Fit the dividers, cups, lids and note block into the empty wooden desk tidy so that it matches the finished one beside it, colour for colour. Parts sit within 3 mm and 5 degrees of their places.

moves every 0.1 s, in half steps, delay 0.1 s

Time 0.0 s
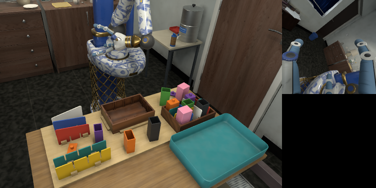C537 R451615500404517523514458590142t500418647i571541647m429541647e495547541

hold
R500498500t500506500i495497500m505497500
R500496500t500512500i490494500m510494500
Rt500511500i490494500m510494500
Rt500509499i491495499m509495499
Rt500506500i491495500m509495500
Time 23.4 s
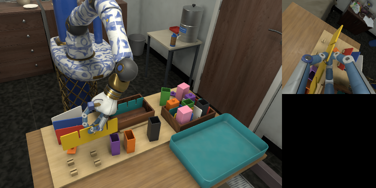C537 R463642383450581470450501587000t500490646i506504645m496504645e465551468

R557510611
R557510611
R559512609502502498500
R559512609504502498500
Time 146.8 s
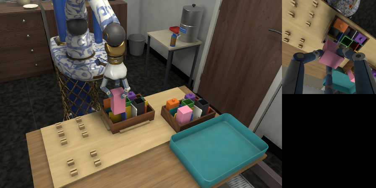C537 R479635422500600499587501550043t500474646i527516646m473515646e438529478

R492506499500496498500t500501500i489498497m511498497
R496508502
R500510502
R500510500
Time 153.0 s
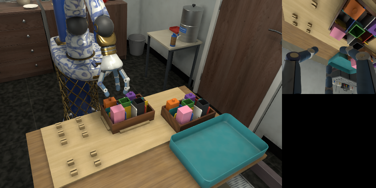C537 R480629419523589462586500552066t500459647i536520647m464520647e432521492

R504494496487500491500
R500498498
hold
hold
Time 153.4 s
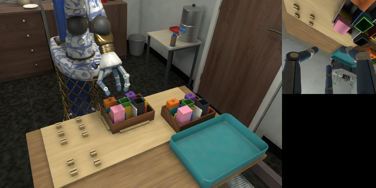C537 R481628418528584453586500552066t500459647i536520647m464520647e431520497

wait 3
R498502500
hold
R500500500
hold
hold
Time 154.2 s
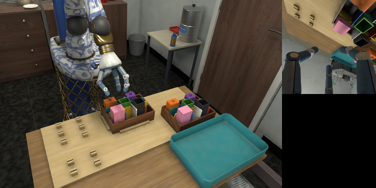C537 R481628418528584453586500552066t500459647i536520647m464520647e431520497

hold
hold
hold
hold
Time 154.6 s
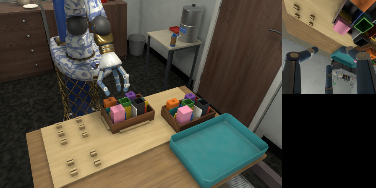C537 R481628418528584453586500552066t500459647i536520647m464520647e431520497

hold
hold
hold
hold
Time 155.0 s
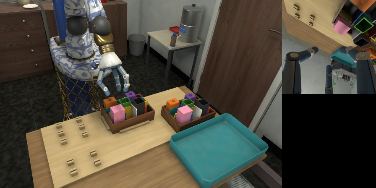C537 R481628418528584453586500552066t500459647i536520647m464520647e431520497

done
